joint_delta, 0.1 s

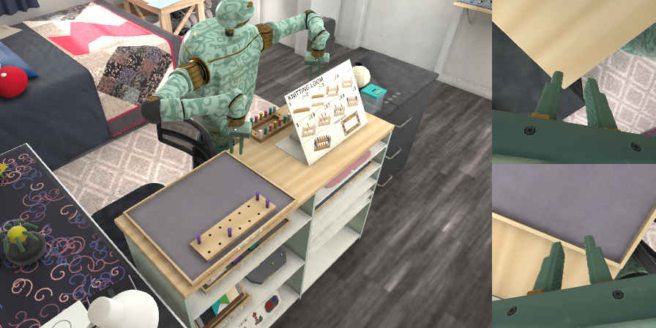R joints 125 70 -109 130 126 -110 -25, 412 -321 90, 7 -12 -99, -87 -49 0, 26. L joints 100 82 -78 136 138 -120 -144, 358 331 101, -1 0 -100, -86 -50 0, 28. Torso joints 236. Base. Camera 1181 -1167 1050, -48 56 -67, 77 64 -2

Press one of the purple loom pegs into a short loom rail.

R480552517437469489371500 L500500500500500499500500 B500500500
